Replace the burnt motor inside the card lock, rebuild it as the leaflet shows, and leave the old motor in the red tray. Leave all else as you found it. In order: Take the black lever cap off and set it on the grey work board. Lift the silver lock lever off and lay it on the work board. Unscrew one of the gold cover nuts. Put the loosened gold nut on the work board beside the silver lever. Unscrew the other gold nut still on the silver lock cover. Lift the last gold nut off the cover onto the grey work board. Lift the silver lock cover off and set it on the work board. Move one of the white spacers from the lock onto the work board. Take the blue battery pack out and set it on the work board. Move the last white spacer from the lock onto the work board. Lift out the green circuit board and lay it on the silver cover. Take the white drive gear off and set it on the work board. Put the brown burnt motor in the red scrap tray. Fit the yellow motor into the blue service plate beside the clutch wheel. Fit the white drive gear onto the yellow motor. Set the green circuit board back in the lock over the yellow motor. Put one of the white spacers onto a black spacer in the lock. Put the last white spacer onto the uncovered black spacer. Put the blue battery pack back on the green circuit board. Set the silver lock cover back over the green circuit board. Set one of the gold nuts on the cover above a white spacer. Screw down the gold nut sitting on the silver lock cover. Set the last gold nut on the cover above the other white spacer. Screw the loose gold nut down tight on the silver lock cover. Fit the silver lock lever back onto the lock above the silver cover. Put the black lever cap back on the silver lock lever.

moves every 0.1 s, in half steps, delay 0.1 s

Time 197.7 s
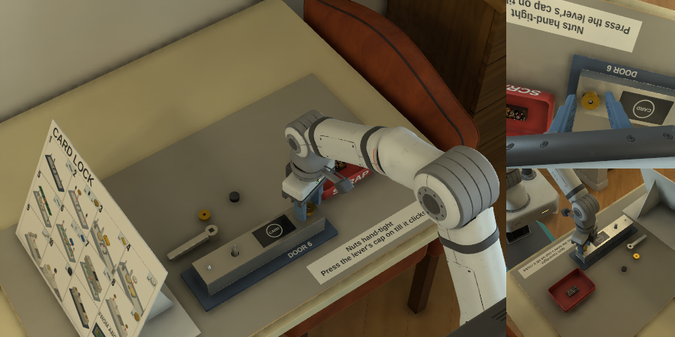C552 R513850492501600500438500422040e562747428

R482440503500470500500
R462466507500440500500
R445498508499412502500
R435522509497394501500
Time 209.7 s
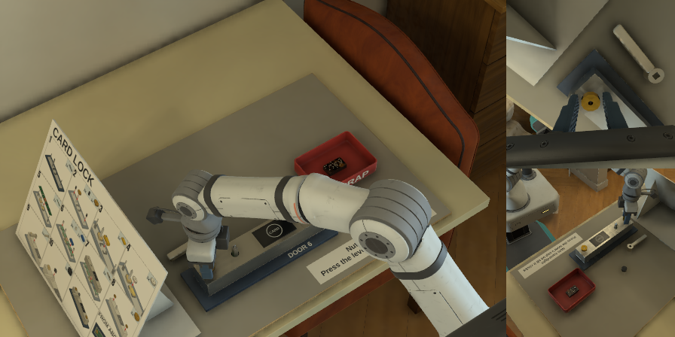C552 R464852459500600500487500599033e539755419

R500498500499376502500
R500500500500376500500
R502500501500376500500
R501500498500374500500
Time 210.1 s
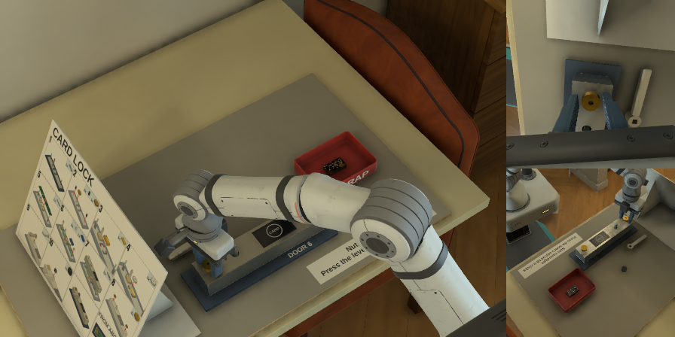C552 R464852459500600500421500562033e539755419

R500500500499374502500
R500500500499376502500
R500498500500376500500
R500498500500386500481
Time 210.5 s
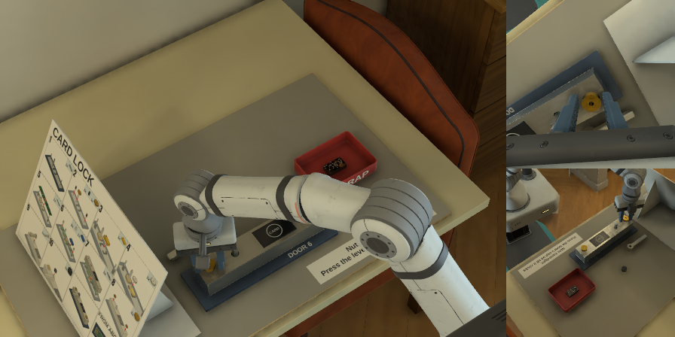C552 R464852459500600500406500466033e539755419

R500500500500440500500
R500500500500506500500
R500500500500568500500
R502500501500606500500
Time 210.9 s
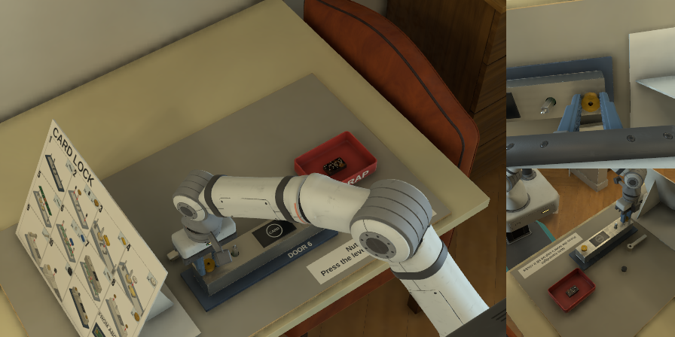C552 R464852459500600500408500460024e539755419

R502500501500622500500
R502500501501624498500
R502500501501626498500
R502500501501626498500
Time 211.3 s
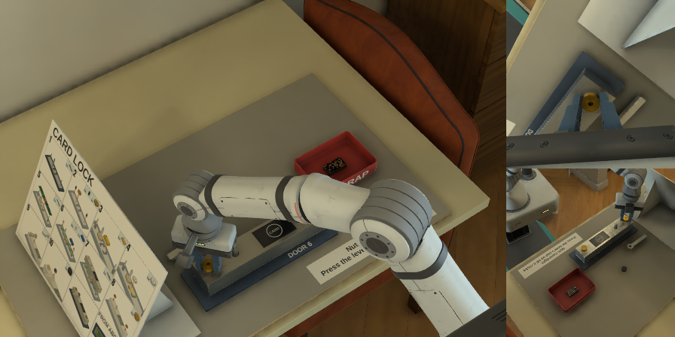C552 R464852459500600500406500535024e539755419

R502500501501626498500
R503500499501624498500
R503500499501624498500
R503500499501626498500
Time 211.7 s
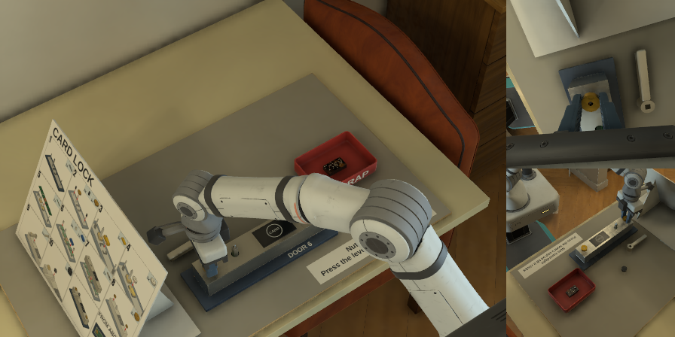C552 R464852459499600500479500598024e539755419

R503500499501626498500
R503500499500624500500
R503500499500624500500
R503500499501626498500
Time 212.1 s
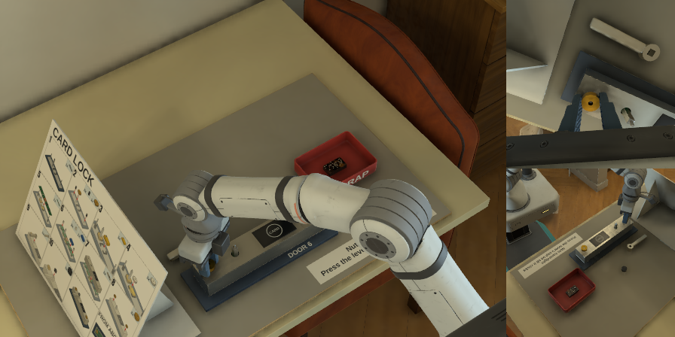C552 R464852459500600500563500577023e539755419

R503500499501626498500
R503500499501624498500
R503500499501624498500
R503500499501624498500
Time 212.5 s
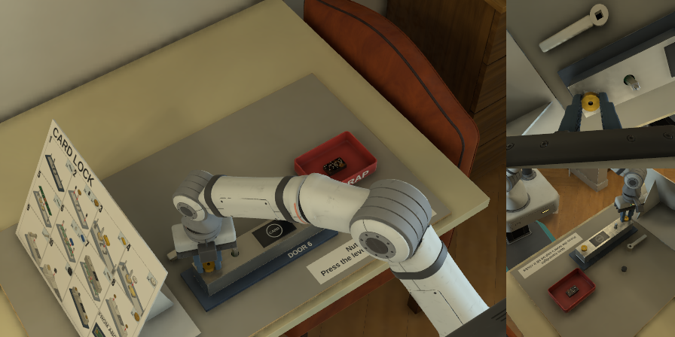C552 R464852459500600500600500499023e539755419

R503500499501626498500
R503500499501626498500
R503500499501624498500
R503500499501624498500
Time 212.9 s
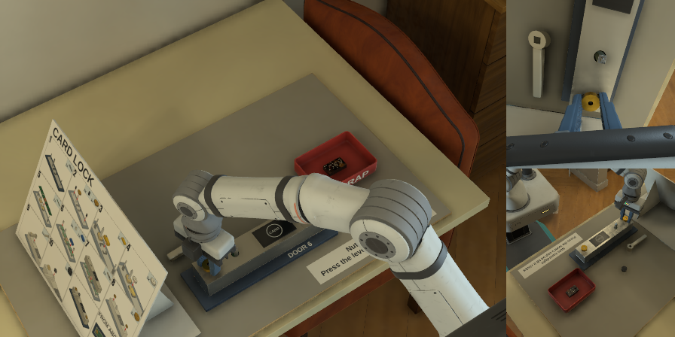C552 R464852459500600500570500428023e539755419

R503500499501624498500
R503500499501616498500
R503500499501576498500
hold
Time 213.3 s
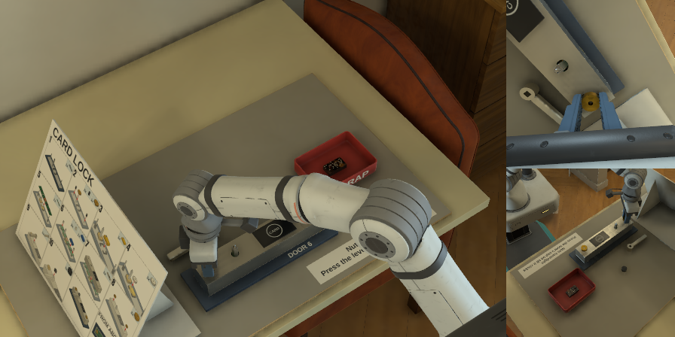C552 R464852459500600499490499400023e539755419

hold
R503498499500500500500
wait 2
R503498499500484500510
R503498499500462500500
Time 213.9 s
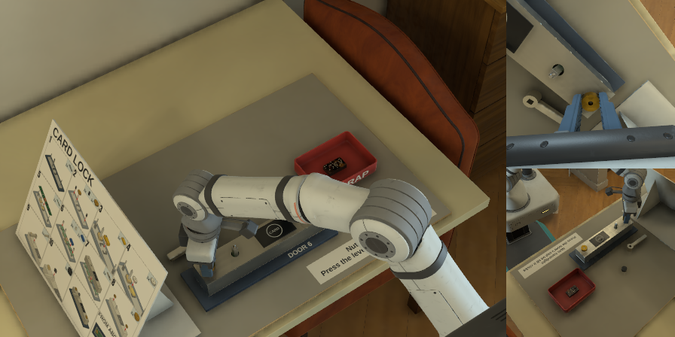C552 R464852459500600499487499401023e539755419

R503500499500426500500
R500500500500394500500
R498500499500378500500
R500498500498376499500
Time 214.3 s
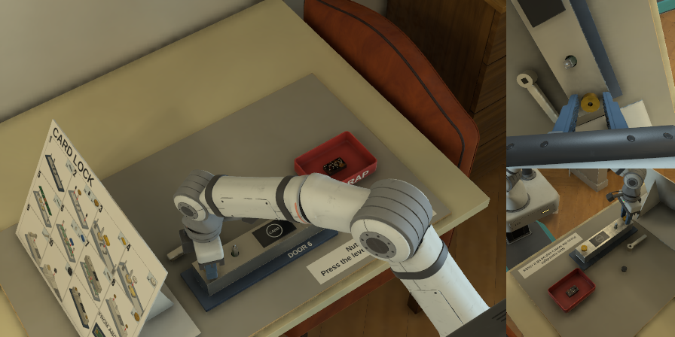C552 R464852459500600500545500411033e539755419

R500500500498376499500
R500500500499374502500
R500500500499374502500
R500498500500376500500
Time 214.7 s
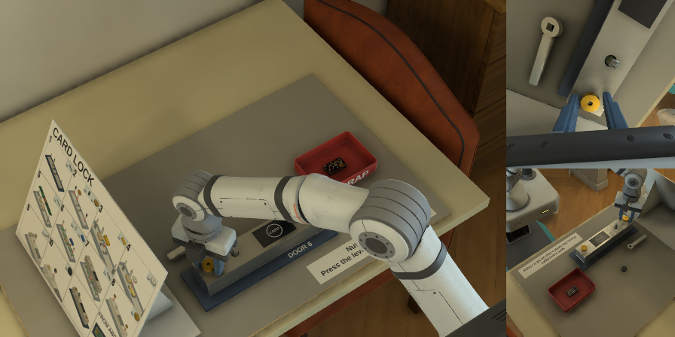C552 R464852459500600500595500469033e538755419

R500500500498376499500
R500500500498376499500
R502500501499376502500
R500500500499376502500
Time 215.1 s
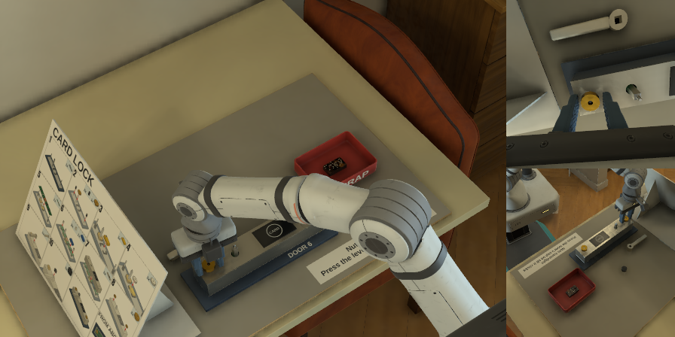C552 R464852459500600500584500554033e538755419

R500498500499374502500
R500500500500374500500
R500500500500376500500
R501500498500376500500
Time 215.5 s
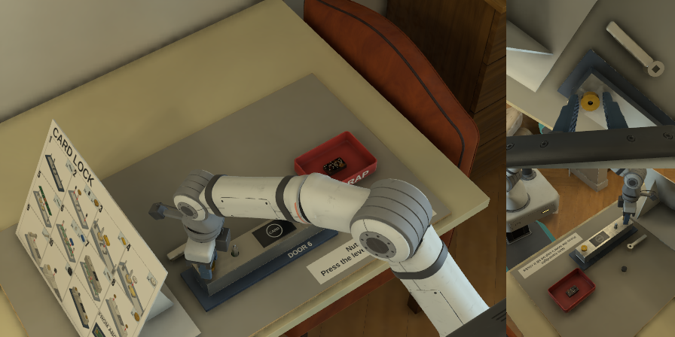C552 R464852459500600500509500600033e539755419

R500498500500376500500
R500498500500376500500
R500500500497376501500
R500500500497374501500
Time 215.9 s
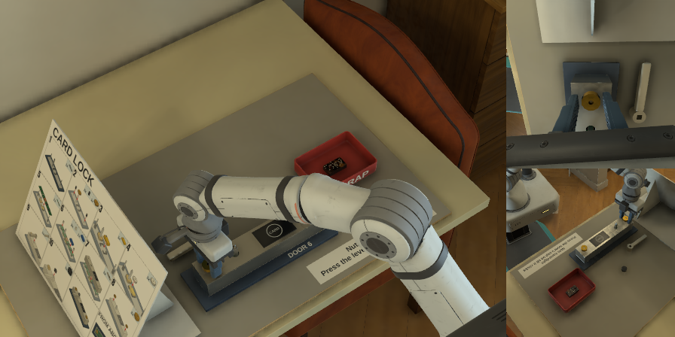C552 R464852459500600500429500570033e539755419

R500500500499374502500
R501498498500376500500
R501500498500376500500
R500500500499386502481
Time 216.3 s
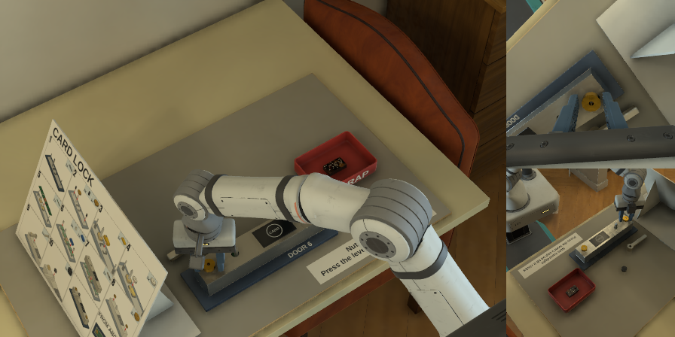C552 R464852459500600500403500477033e538755419

R500500500499440502500
R500498500500506500500
R502500501501568498500
R502500501501606498500
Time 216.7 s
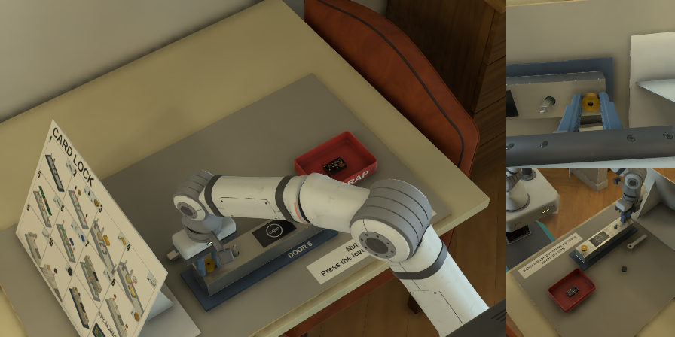C552 R464852459500600499412499452024e539755419

R502500501501622498500
R502500501501624498500
R502500501501626498500
R502500501501626498500
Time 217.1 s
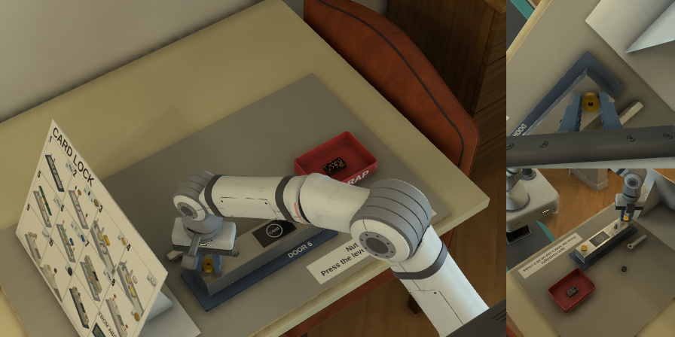C552 R464852459499600499406500535024e539755419

R502500501501626498500
R502500501501624498500
R503500499501624498500
R503500499501626498500
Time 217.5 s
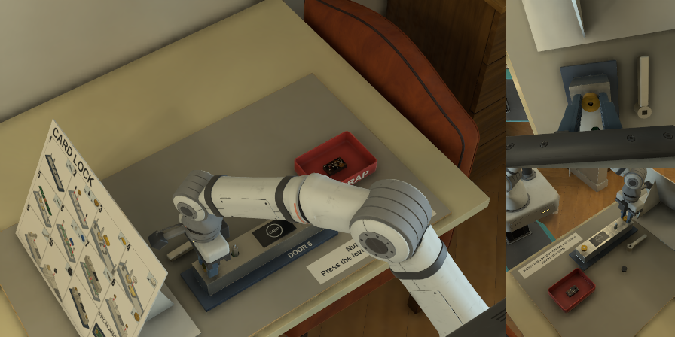C552 R464852459499600500458500591024e539755419

R503500499501626498500
R503500499501626498500
R503500499501624498500
R503500499501624498500
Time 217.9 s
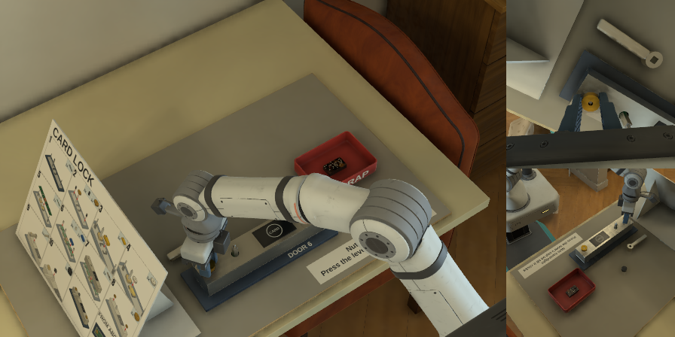C552 R464852459500600500555500584023e539755419

R503500499501624498500
R503500499501626498500
R503500499501626498500
R503500499501624498500
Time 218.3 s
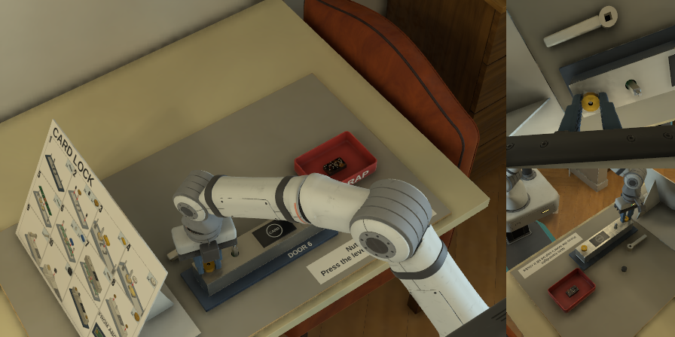C552 R464852459499600500600501509023e539755419

R503500499499624497500
R503500499499624497500
R501500498501626498500
R501500498501626498500
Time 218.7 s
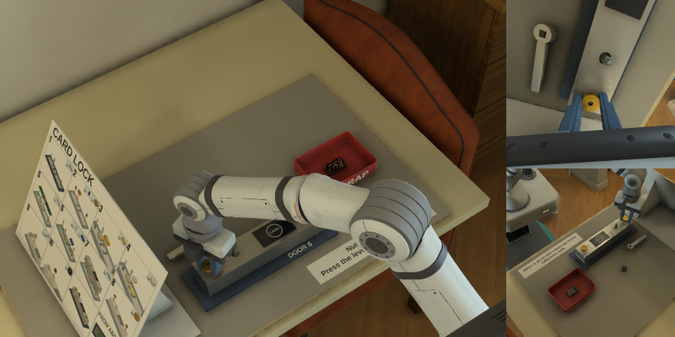C552 R464852459500600500577500437023e538755419

R501500498501624498500
R501500498501616498500
R501500498500576500500
R501500498500530500500
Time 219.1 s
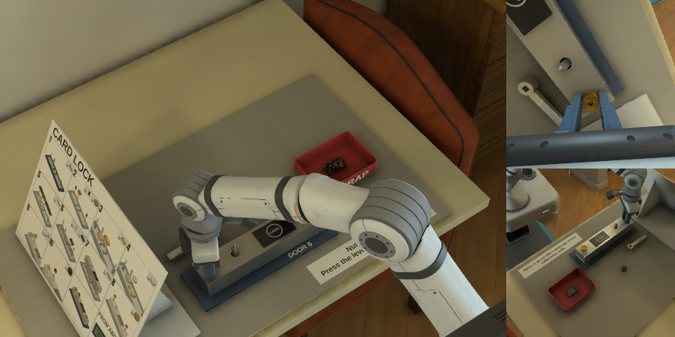C552 R464852459500600500501500400023e538755419

hold
hold
R501500498500484500510
R501500498500462500500
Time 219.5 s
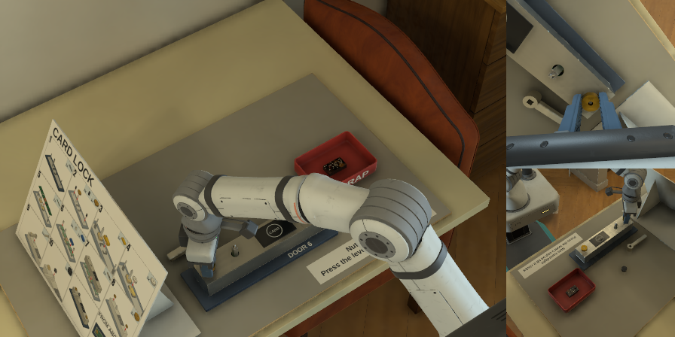C552 R464852459500600500488500401023e538755419

R501498498500426500500
R500498500500394500500
R500500500500378500500
R500500500497376501500
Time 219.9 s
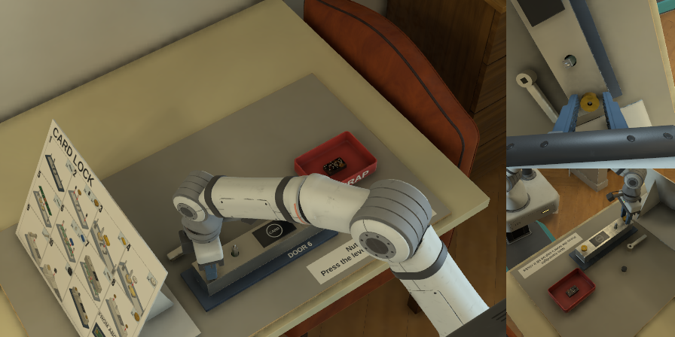C552 R464852459500600500545500411033e538755419

R500500500497376501500
R501500503500374500500
R500500500500374500500
R500498500500376500500
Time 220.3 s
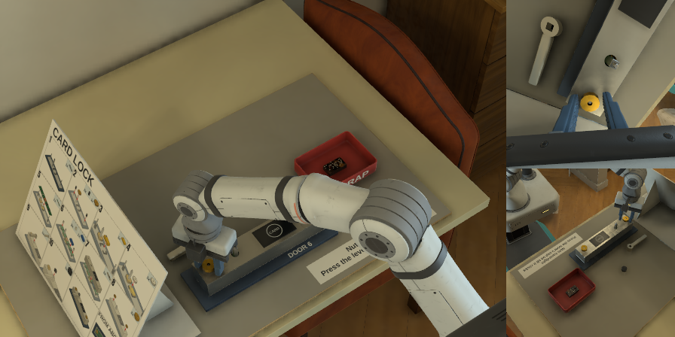C552 R464852459500600500598500480033e538755419

R500498500497376501500
R500500500497376501500
R500500500499376502500
R500500500500376500500
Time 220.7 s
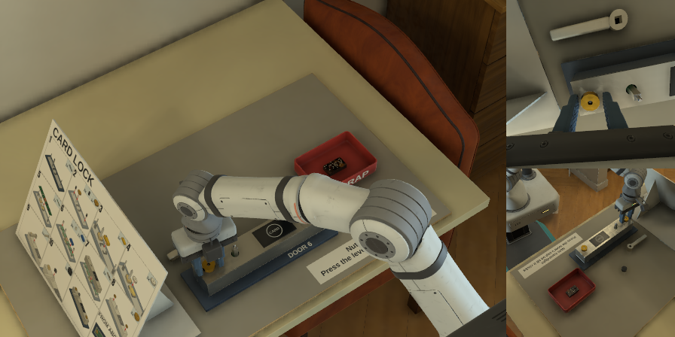C552 R464852459500600499577500563033e538755419

R500498500500374500500
R500500500500374500500
R500500500499376502500
R501500498499376502500
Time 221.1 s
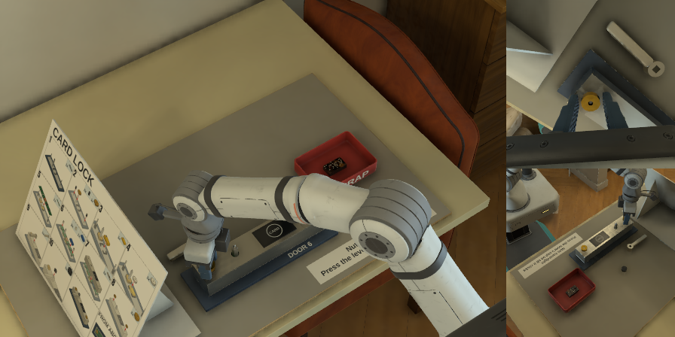C552 R464852459500600500498500600033e539755419

R500500500500376500500
R500498500500376500500
R500498500500376500500
R500500500498376499500
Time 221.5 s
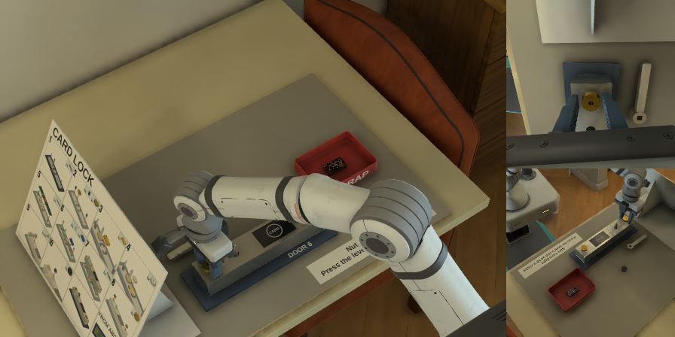C552 R464852459500600500421500562033e539755419

R500500500497374501500
R500500500499374502500
R502500501499376502500
R501500498500386500481
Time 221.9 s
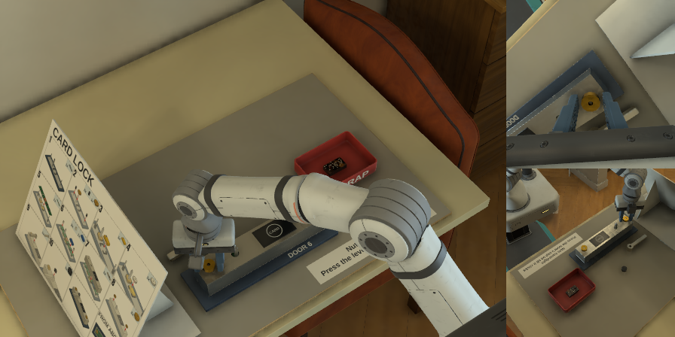C552 R464852459500600499401500488033e538755419

R500500500500440500500
R500498500500506500500
R500498500500568500500
R502500501500606500500
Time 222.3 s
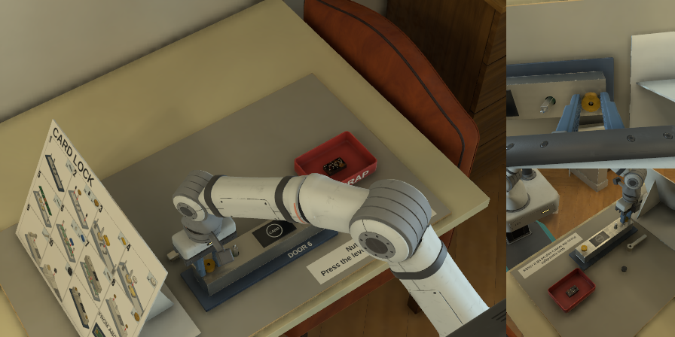C552 R464852459500600499415500447025e538755419

R502500501503622499500
R502500501501624498500
R502500501501624498500
R502500501501626498500
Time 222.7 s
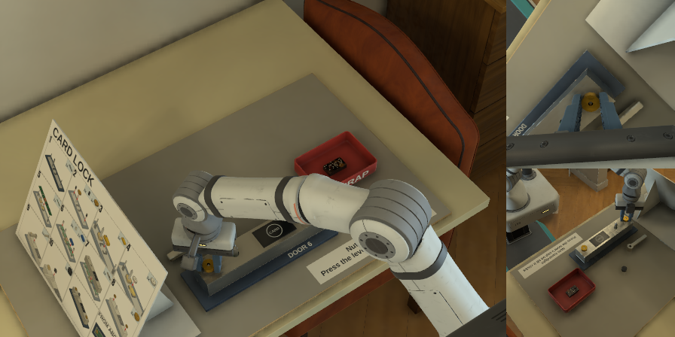C552 R464852459500600500403500524024e538755419

R502500501501626498500
R503500499501624498500
R503500499501624498500
R503500499501626498500
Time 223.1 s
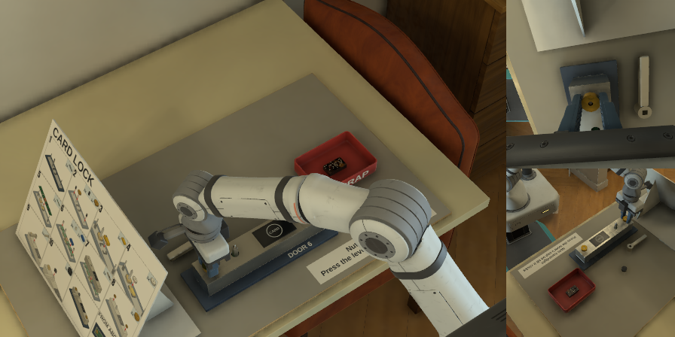C552 R464852459500600500469500595024e538755419

R503500499501626498500
R503500499501624498500
R503500499501624498500
R503500499501624498500
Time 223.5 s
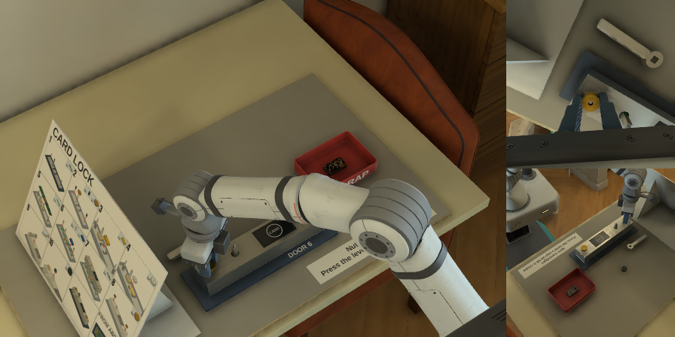C552 R464852459500600500555501584023e538755419

R503500499501624498500
R503500499501626498500
R503500499501626498500
R503500499501624498500
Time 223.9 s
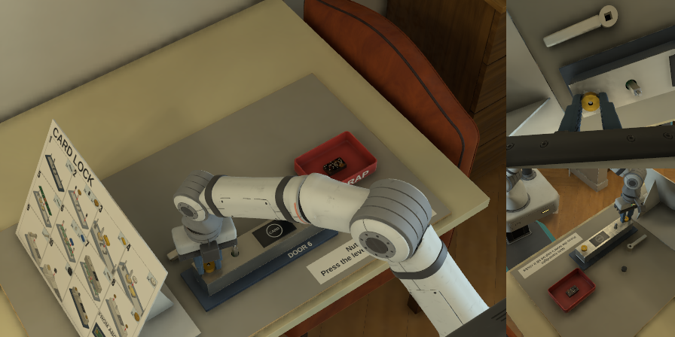C552 R464852459499600500598501521023e539755419

R503500499501624498500
R503500499499624497500
R503500499499624497500
R503500499499626497500
